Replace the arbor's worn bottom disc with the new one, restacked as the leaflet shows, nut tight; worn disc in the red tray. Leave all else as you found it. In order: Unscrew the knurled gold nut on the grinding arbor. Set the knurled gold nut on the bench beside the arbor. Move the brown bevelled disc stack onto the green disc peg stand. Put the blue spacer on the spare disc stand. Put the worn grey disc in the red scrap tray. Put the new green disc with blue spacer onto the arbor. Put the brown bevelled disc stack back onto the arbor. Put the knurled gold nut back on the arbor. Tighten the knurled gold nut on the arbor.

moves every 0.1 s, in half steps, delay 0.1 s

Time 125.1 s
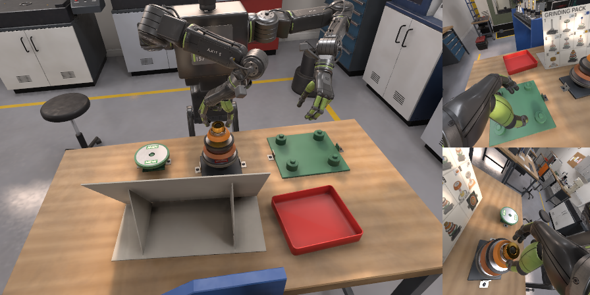C541 R493631431499600500404499527047t515517624i523578625m506578625r490540565l478539559e456562459 L569641460454588490478500597062t515492625i524415625m506415625r490460566l479461560e616592558

R496500501501510498500t500510498i500495499m500496499r500500499l501500500
Rt502527492i499486497m500487496r500500497l500500498
Rt504541484i498478494m499479493 L496498501500500500500
Rt505540483r500500497l501500497
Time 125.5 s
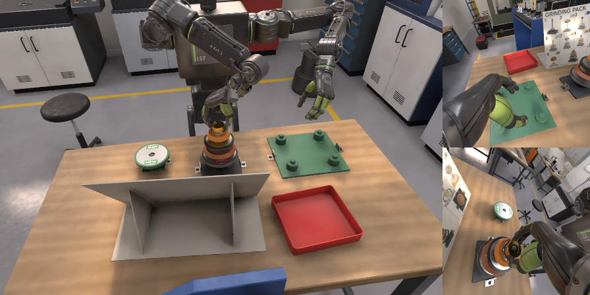C541 R493633431500600500408500540033t515524623i523572625m506572624r490540565l479539558e460558463 L569641460454588490478499597062t515492625i524415625m506415625r490460566l479461560e617592558

Rt506541482i498479494m499481493r500500497
Rl501501498
Ri498478494r500500497l500500498
Rl500500498
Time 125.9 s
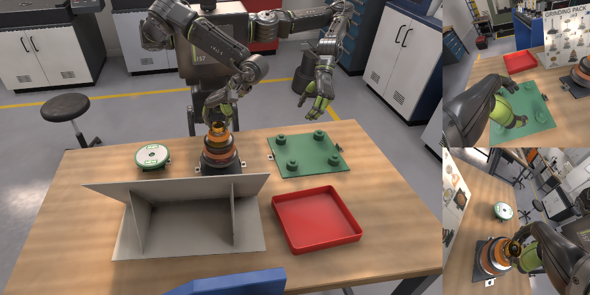C541 R493633431500600500408500539031t514525624i524571625m505571624r490540561l479540555e460558463 L569641460454588490478499597062t515492625i524415625m506415625r490460566l479461560e617592558

Rt507539483i498479494m500482494r500501497l500500498
Rt506536486i497481495m501484495l500501498
R494498500500492500500t506534487i497483495m501485495r500501498
R490500499500482500500t505532489i498484496m500487496r499501498l500501499e491502495
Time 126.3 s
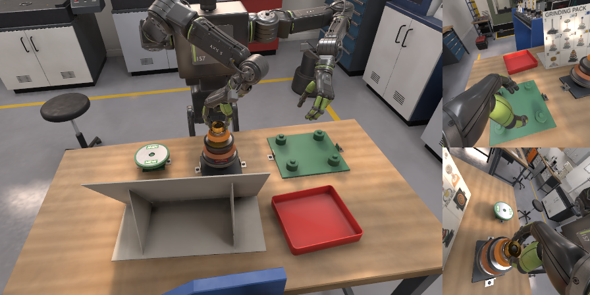C541 R493632431500600500408500539031t514524624i524571625m506570625r490541558l479540552e460558463 L569641460454588490478499597062t515492625i524415625m506415625r490460566l479461560e617592558

R490500499500474500500t505529490i499485496m499488496l500501499e484504490
R492500499500470500500t504528491i499486496m500489496r499501499e482506490
R492500499500464500500t503527492i499487497m500491497r500502499l500501499e479508486
R492500499500458500500t503526492i499488497e474512484
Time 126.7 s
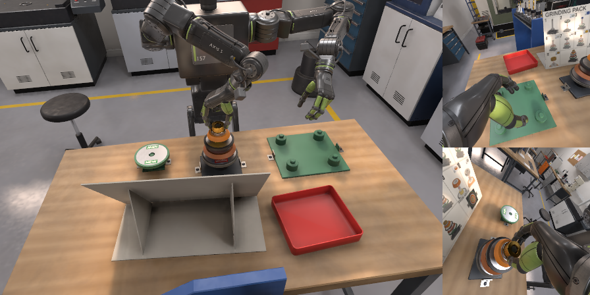C541 R493632431500600500402500520032t516523624i523570625m506570624r490542556l478541551e457558462 L569641460454588490478499597062t515492625i524415625m506415625r490460566l479461560e617592558

R492500497500450500500t503530490i499487496m500490496e470514483
R494500498498446499500t503531489e468514483
R494500498498444499500t504533488i498486496m500489496e467518480
R494500498500438500500t504536487i498484496m500487496e467512484
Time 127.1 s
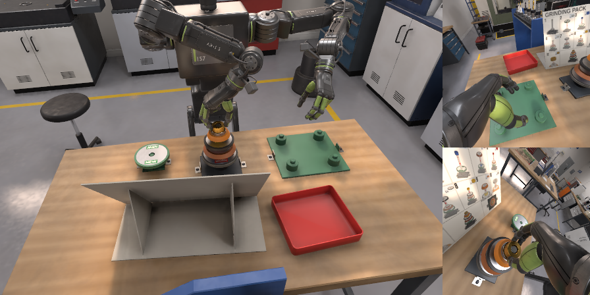C541 R493632431501600500401501484032t515523624i524570625m506569624r490543556l478542551e450560458 L569641460454588490478500597062t515492625i524415625m506415625r490460566l479461560e617592558

R494500498498420499500t505538485i498483495m500486495
R496500499498400499500
R496500499498390499500t505537486m500487495
R496500499500388500500t504536486i498484495
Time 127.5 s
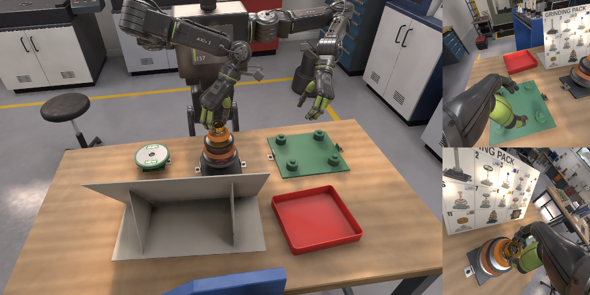C541 R493632432500600500430500428031t515523624i523570625m506569624r490543556l478542551e440560456 L569641460454588490478499597062t515492625i524415625m506415625r490460566l479461560e617592558

R498500499500388500500t504535487i498484496m500488496
R500500500498388499500e402510502
R500500500499388497500t503534488i499485496
R499500502501390498500t503533488m500489496e399528509
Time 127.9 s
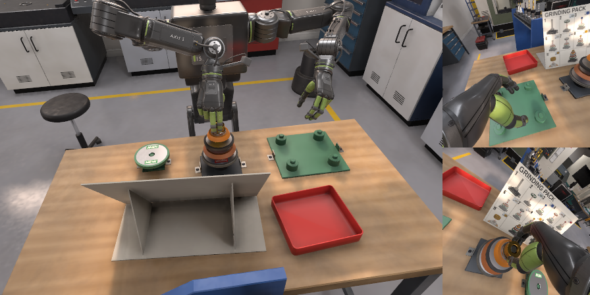C541 R493632431500600500504500400032t516523624i523570625m506569624r490543556l478542551e421559456 L569641460454588490478499597062t515492625i524415625m506415625r490460566l479461560e617592558

R499500502501398498500t502532489
R501500503499406497500i498485496
R501500504499412497500e449530508
R499498504499418497500
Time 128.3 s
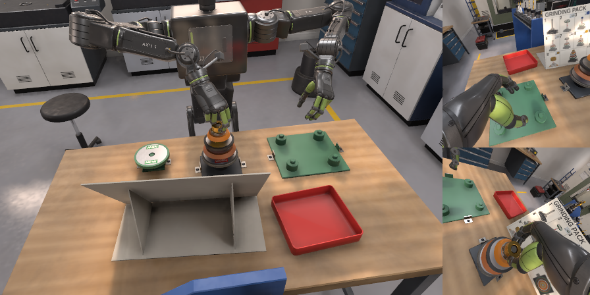C541 R493632431499600500570500428032t515524624i524570625m507570624r490543556l478542551e403566458 L569641460454588490478499597062t515492625i524415625m506415625r490460566l479461560e617592558

R499498504501424498500
R499498504501424498500e482576483
R499498504501420498500t503527491i499487497m499490497e494608475
R499498504501416498500t504531489i498485496m499488496e514612473
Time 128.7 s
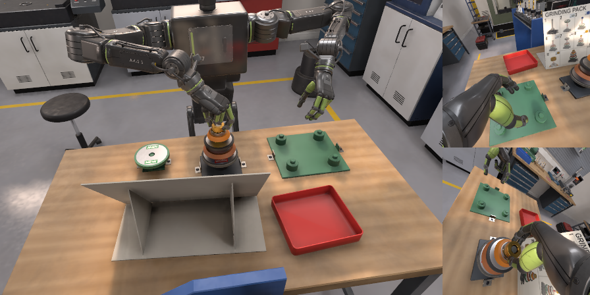C541 R493632431499600500597501478032t515524624i523571625m506570624r490543556l478542551e397576457 L569641460454588490478499597062t515492625i524415625m506415625r490460566l479461560e616592558

R497498503501406498500e541592472
R497498503500396500500t504532489
R497498503498390499500t503530490
R494498504499388497500t502524493i499488497m501491497e596506474
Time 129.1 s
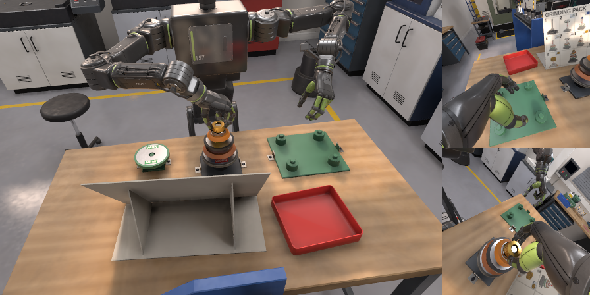C541 R493632431499600500588500547032t515524624i523571625m505570625r490543556l478542551e405594451 L569641460454588490478499597062t515492625i524415625m506415625r490460566l479461560e617591558

R494498504501388498500t502527491i499486496m501490496e604488481 Le500504500
R492498504500388500500t503531489i499484496m500488496
R493498502497390501500t505535487i499482495m500485495e607464497
R493498502497392501500t506536486m500485494e600444505
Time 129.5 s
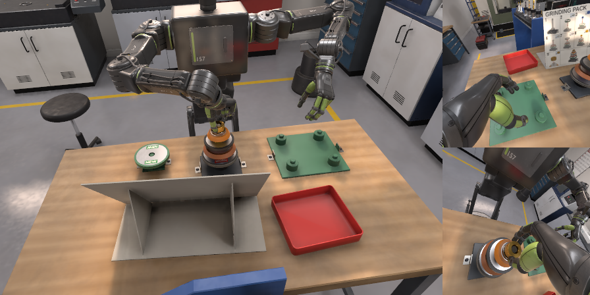C541 R493632431501600501526499597032t514524624i523571625m506571625r490543556l478542551e426594447 L569641460454588490478499597062t515492625i524415625m506415625r490460566l479461560e616592559

R492498504497410501500t506535486e579442510
R491498501497434501500t504529490i498486496m500488496e557450511
R491498501497464501500t501512497i499495499m500496499e533466509
Rt499499500i500501500m500501500e515482505
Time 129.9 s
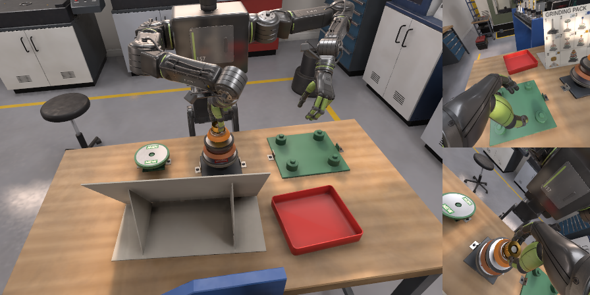C541 R493632431501600501467500595032t514524624i523570625m506570624r490543556l478542551e441583449 L569641460454588490478499597062t515492625i524415625m506415625r490460566l479461560e616592558

Rt499498500i500503500m500503500
Rt500497500i500505500m500506500
Rt501492500i500509500m500511500r500499502l500499501
Rt502491500i500506500m500507501r500498506l501498505
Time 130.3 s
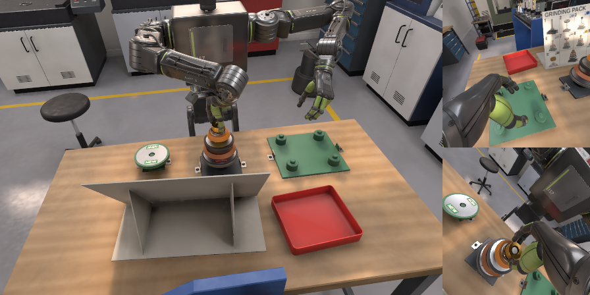C541 R492632431501600500466500594040t513519624i523574625m506575625r490543556l478542551e443581449 L569641460454588490478499597062t515492625i524415625m506415625r490460566l479461560e616592558

R497498501499500502500t502494500r500498504l500499504
Rt501499500i500501500r500497504l500499503
R496500501500510500500m500499500r500498504l501498503
R493500502498534499500l501498503
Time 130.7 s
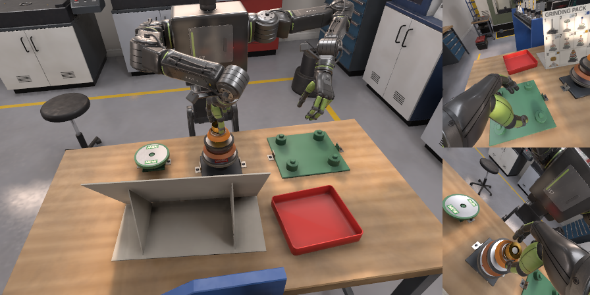C541 R492632431500600500466500594052t515513624i523579625m506580626r490540561l478540555e443581449 L569641460454588490478499597062t515492625i524415625m506415625r490460566l479461560e616592558

R493498502498560499500t500501500
R493498502500588500500r500501501l500500501e430500495
R495498502500606500500r500501501l500501501
R495496502500614500500r500501501e394486508
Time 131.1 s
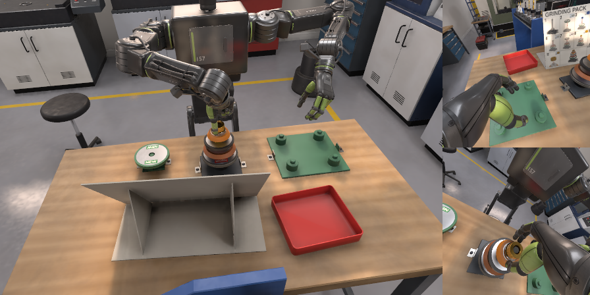C541 R491633431500600499517501599051t515513624i523580625m506580625r490539564l479538558e433582448 L569641460454588490478499597062t515492625i524415625m506415625r490460566l479461560e617592558

R497496503501614498500r500501501l500501501
R499496504501612498500r500500501e400470527
R499498504500612500500
R501496503500612500500e431442540
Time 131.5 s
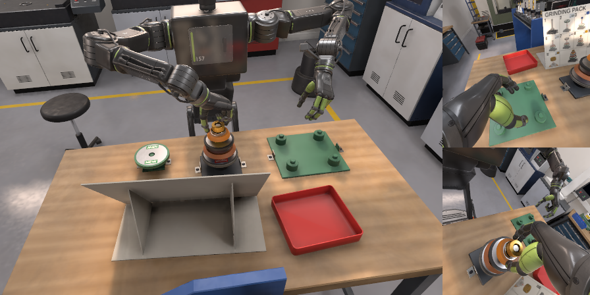C541 R491633431499600500585501553051t515514624i523580625m506580625r490540566l478539559e411577452 L569641460454588490478499597062t515492625i524415625m506415625r490460566l479461560e616592558

R501498503499606497500
R501498503499596497500e490402547
R501498503498586499500
R501496503498570499500
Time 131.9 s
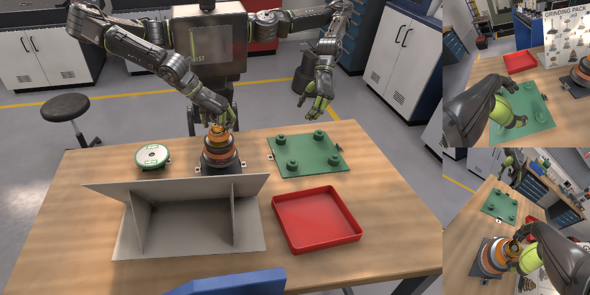C541 R492633431500600500598500481051t515514624i523580625m506580625r490540566l478539559e402562460 L569641460454588490478499597062t515492625i524415625m506415625r490460566l479461560e616592558

R499496504500548500500
R497498501500534500500
R496498499500530500500
R496498501500528500500e562452536
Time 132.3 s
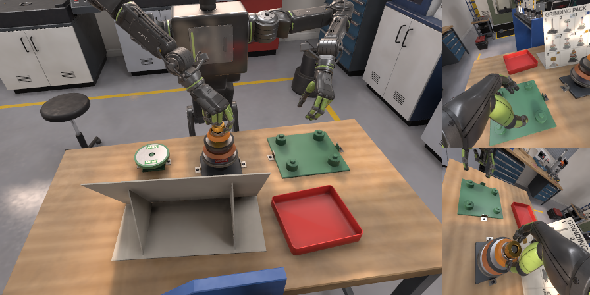C541 R492632432500600500586500449051t515514624i523580625m506580625r490540566l478539559e414542470 L569641460454588490478499597062t515492625i524415625m506415625r490460566l479461560e617592558

R497498503499528502500e546468527
R499498504499528502500e531482515
R497498501500532500500e526486511
R497498501500540500500e519494507
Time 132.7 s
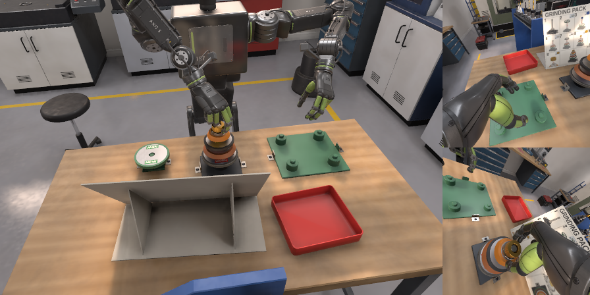C541 R492632432500600500573500432051t515514624i523580625m506580625r490540566l478539559e424535476 L569641460454588490478499597062t515492625i524415625m506415625r490460566l479461560e617592558

R499500502500548500500e507506492
R500498500498554499500e496518480
R500498500498556499500e498524474
R500498500500572500500e511534462
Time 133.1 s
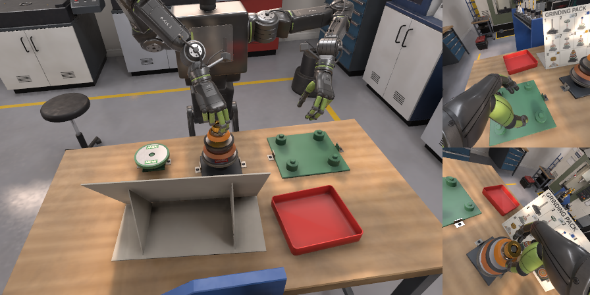C541 R492632431500600500544500410051t515514624i523580625m506580625r490540566l478539559e425536475 L569641460454588490478499597062t515492625i524415625m506415625r490460566l479461560e617592558

R500498500500596500500e527552446
R499498502500608500500e539572435
R499500502502612501500e552586436
R497500503501614503500
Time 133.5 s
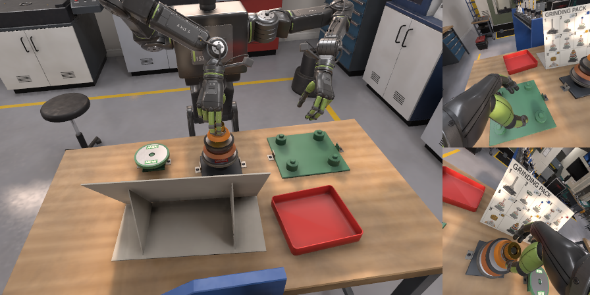C541 R493632431501600499476500403051t515514624i523580625m506580625r490540566l478539559e429546464 L569641460454588490478499597062t515492625i524415625m506415625r490460566l479461560e617592558

R496502505501614503500
R499498504499612502500e572542487
R499498504502612501500e547580468
R495500502502594501500e526592462
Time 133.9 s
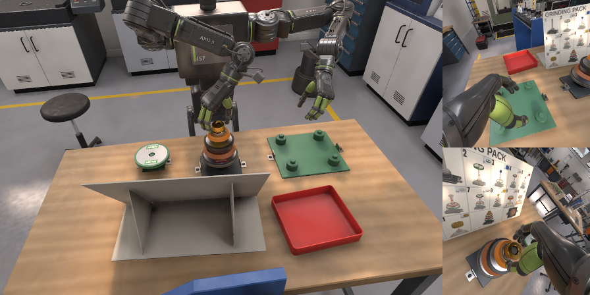C541 R493632431500600499411500454051t515514624i523580625m506580625r490540566l478539559e444557458 L569641460454588490478499597062t515492625i524415625m506415625r490460566l479461560e617592558

R492502499502570501500e515570476
R494500500500554500500e516536491
R496498505500548500500e523498506
R497498508499548502500t500507500i500493500m500493500e545450530
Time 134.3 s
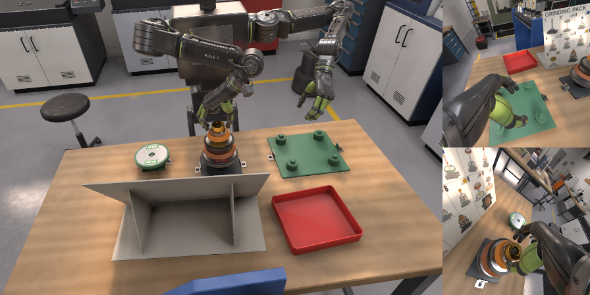C541 R492632431500600500400500504051t515514624i523580625m506580625r490540566l478539559e447571453 L569641460454588490478499597062t515492625i524415625m506415625r490460566l479461560e617592558

R497498503500552500500t500505500i500498500m500497499e563426551 L499498504
R498496499500550500500t501520497i499491499m500491498r500501498l501500498e562442553
R498494499501530498500t500499500i500495500m500495500r500501500l501500500
R496496501501510498500r500500501e514492509
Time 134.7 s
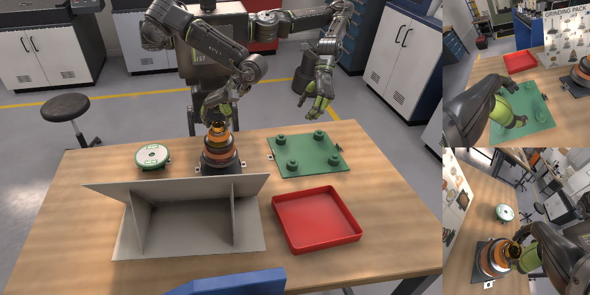C541 R493632431499600500408500538036t515522624i523573625m506573624r490540565l479539558e458559461 L569641460454588490478499597062t515492625i524415625m506415625r490460566l479461560e616592558

Rt500502500i501500500m500499500
R495498502500494500500t502523495i499492498m500492497r500500498l500500499
R499500504500474500500t504539487i498484495m499484494r500500497l500500497e490508492
R498500506500448500500t505544482i498481494m499482493e471512481
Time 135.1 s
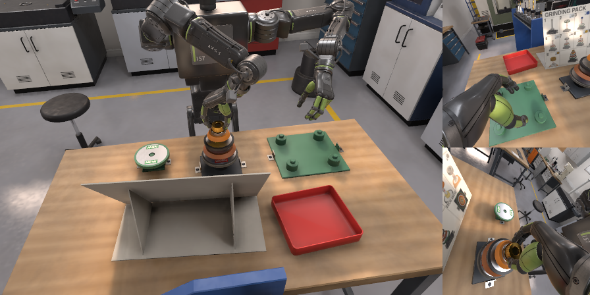C541 R492632431500600500407500536032t515522624i523568624m506570624r490540565l479539558e459558463 L569641460454588490478499597062t515492625i524415625m506415625r490460566l479461560e617592558

R496500505500418500500t503541483i498483495r500500497l501500497e449520470
R496498505500396500500t501539484m500482493r500500497e435532462
R497498503501388498500t499535487i499485496m500484494l500501498
R497498503501386498500t497528491i499489497m500488496r500500497l500500498
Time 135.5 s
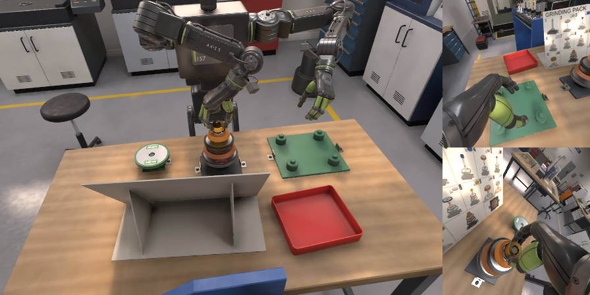C541 R493632431500600500403500475030t519524624i523568624m506569624r490540561l479539555e449562457 L569641460454588490478499597062t515492625i524415625m506415625r490460566l479461560e617592558

R496498505498384499500t496522494i500493499m500492498l500500498
R496498505498384499500t495516496i499496499m500495499r500501497l500501498
R494500504500386500500t494511497i500497499m500496499l500501498
R492500504500384500500t494508498i500499499m500497499r499501498
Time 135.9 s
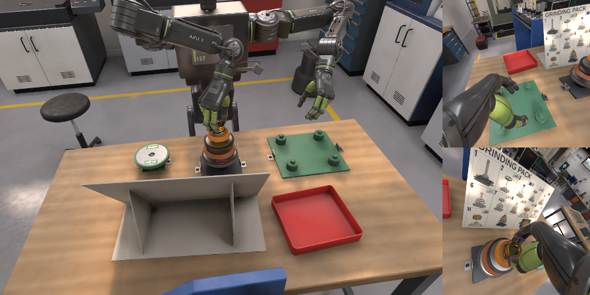C541 R493632431500600500454500411032t517523624i524569625m506570625r491541558l479540552e434559456 L569641460454588490478499597062t515492625i524415625m506415625r490460566l479461560e617592558

R492500504501384498500i500498500r499501498l500501499e391516504
R490500503501388498500t495514497i499495499m500493498r499501499
R490498503500394500500t496523494i499490498m499489497r500501500
R491500501498400499500t498529491i498486497m499485495r500501500e420534512
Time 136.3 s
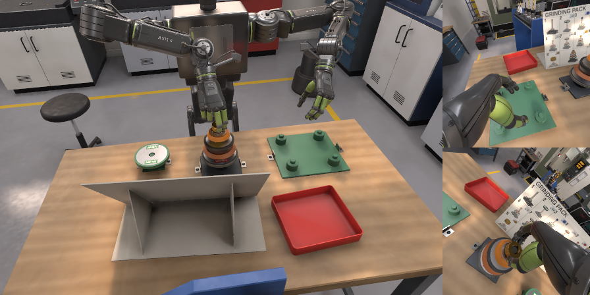C541 R493632432500600501535501406032t516523624i524570625m507571625r490542556l478542551e412562457 L569641460454588490478499597062t515492625i524415625m506415625r490460566l479461560e617592558

R491500501499410497500t497526492i498487497m499485495e439530511
R490498499501420498500t497525492r500501499
R490498499501424498500t497522494i498488497m500488497
R490498499499424497500t497518495i499490498m500489497e476568490
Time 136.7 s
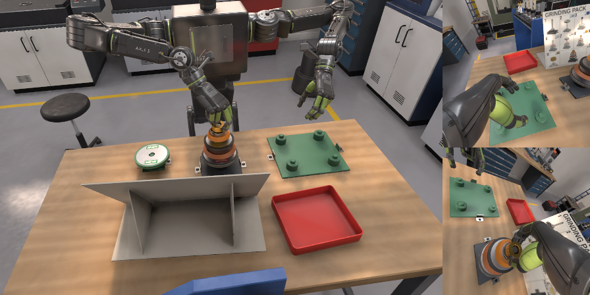C541 R493632432500600501584501446031t516525624i524570625m506571625r490543556l478542551e399568459 L569641460454588490478499597062t515492625i524415625m506415625r490460566l479461560e617591558

R490498499498424499500t497516496i499492498m500490497e490594480
R491498497500422500500t497512497i499494499m500492498e507610475
R491498497500414500500t497509498i499495499m500493498e530588474
R491500497501404498500t497508498i499494499e549558475
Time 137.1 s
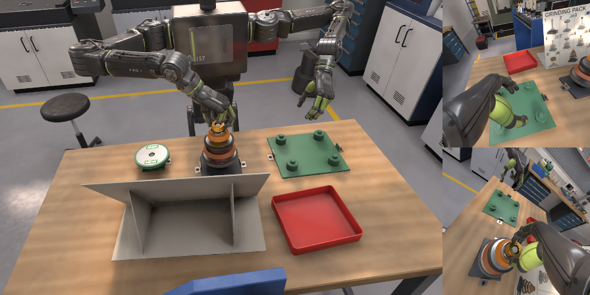C541 R492632432500600500600500500032t515525624i524571625m507573626r490543556l478542551e397586455 L569641460454588490478499597062t515492625i524415625m506415625r490460566l479461560e617592558

R491498497501396498500m500490497e571536472
R491498497498388499500t498510498i499491498m500488497e592516473
R492500497498386499500t500512497i499490498m499487496e604504475 Le500506500
R492498497500384500500m499487496e612498484
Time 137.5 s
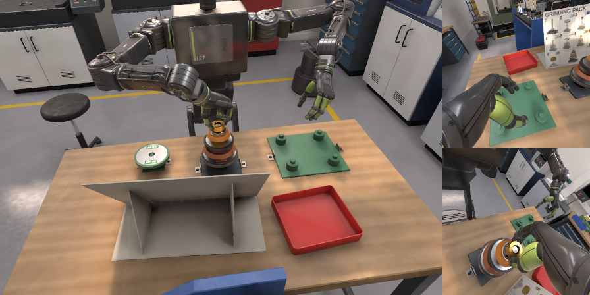C541 R492632432500600500571500571032t513525624i524570625m507573626r490543556l478542551e411594450 L569641460454588490478499597062t515492625i524415625m506415625r490460566l479461560e617591558

R494498500500384500500i499492498m499488496e613478491
R496498501500384500500t501512497e608450501
R496498499500400500500e592440509
R496498501499422502500t503516497m500490497e569446514
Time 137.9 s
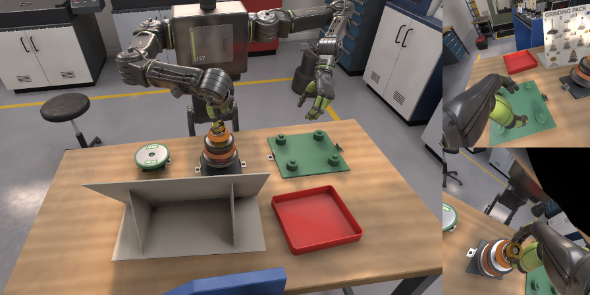C541 R492632431501600500495500600032t512523624i524568625m506571625r490543556l478542551e433589447 L569641460454588490478499597062t515492625i524415625m506415625r490460566l479461560e617592558

R496498501497452501500t501508499i499497500m500495499e545460511
R495498502500480500500t499500500i500501500m500501500
R495498502t499498500i500502500m500503500
R495498502500500500500t499496500i500504500m500505500
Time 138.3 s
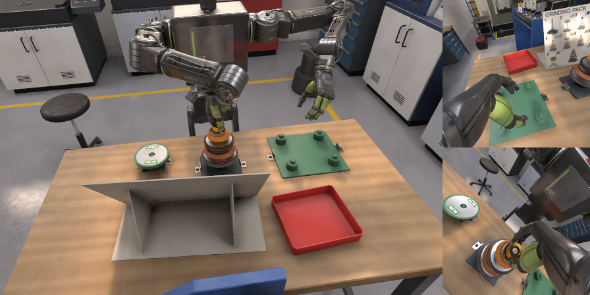C541 R491632431500600500466500594034t512521624i524569625m506572625r490543556l478542551e442581449 L569641460454588490478499597062t515492625i524415625m506415625r490460566l479461560e617592558

Rt501492500i500510500m500509500r500499502l500499501
Rt502493500m500506500r500498504l500499504
R501498503t502496500i500506500r500499503l500499503
Rt502499500r500499506l501499505
